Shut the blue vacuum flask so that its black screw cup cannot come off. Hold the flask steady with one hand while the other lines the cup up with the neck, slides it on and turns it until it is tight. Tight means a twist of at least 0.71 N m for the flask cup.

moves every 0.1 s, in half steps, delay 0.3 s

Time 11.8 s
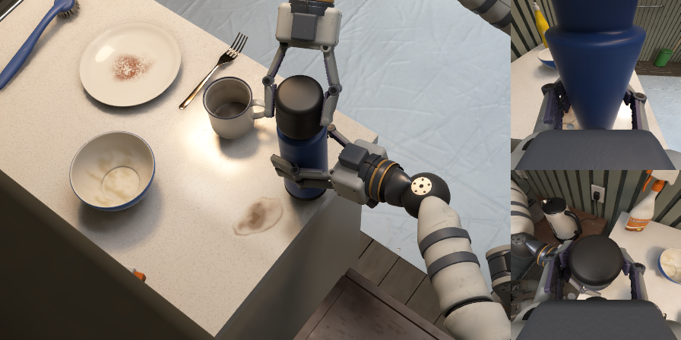C562 R496736395485561422402501519070e553739466 L493769399419526553555500583072e560749304

R498504501500530500500
R498500501501550497500e528496542
R496500502501564497500
R496500502499572498500 L500498500
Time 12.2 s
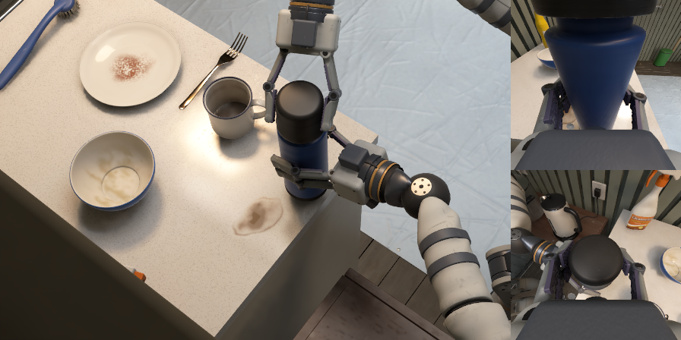C562 R495738395482561423403500523070e553740468 L493769399420526554555500583072e560749304

R497502503499572498500
R497500503499572498500
R497500503499572498500e524446470
R500500504499574498500e506458454
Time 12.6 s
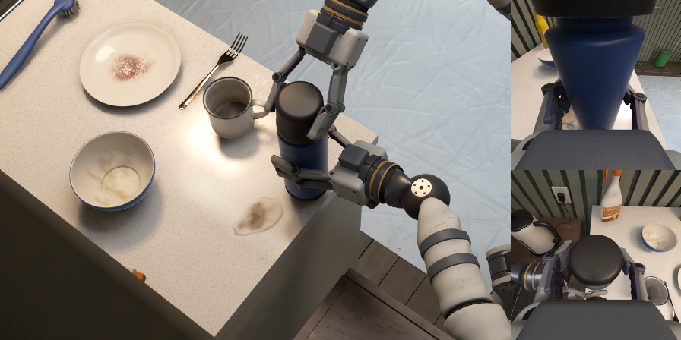C562 R494738395446562443428500569070e562734476 L493769398420525554555500583072e560749304

R500500504500574500500e489470437
R499502503499576498500
R499500503499576498500
R502498504498574501500
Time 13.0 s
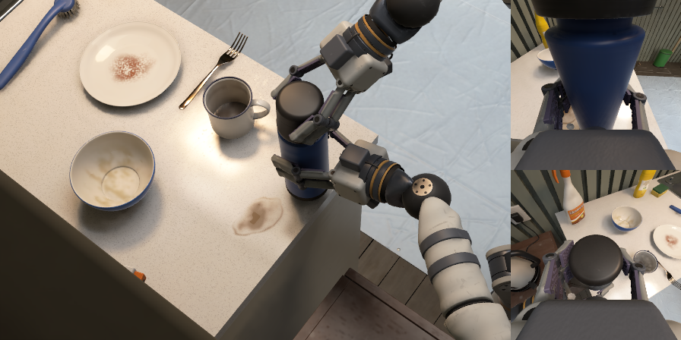C562 R494738396425562478472500596070e564725467 L493769399419526553555499583072e560749304

R504500505498574501500
R502502505498576501500
R503500503498574501500e492504379
R503500503499572503500
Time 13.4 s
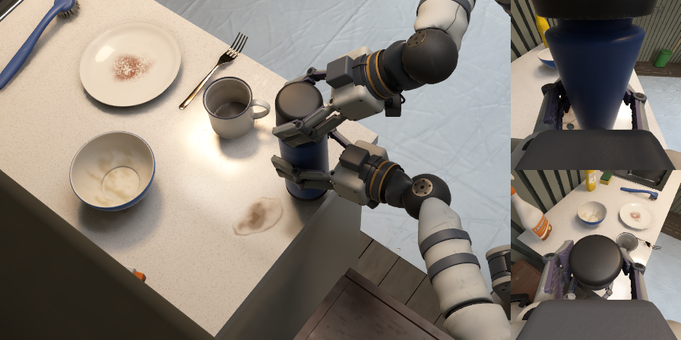C562 R493738398424562519524500597070e565717447 L493769399419525553555499583072e560749304

R505500502499566503500
R504500500501554502500
R504500498499542503523
R504500498499524503500
